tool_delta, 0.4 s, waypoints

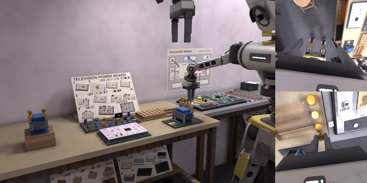R 358 397 1531, 0 100 0, 89 0 46, 19. L 152 -3 834, 0 100 0, -19 0 98, 110. Base. Camera 489, 0 22 98, 100 2 0

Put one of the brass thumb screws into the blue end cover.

R482478426500500483492 L500499500
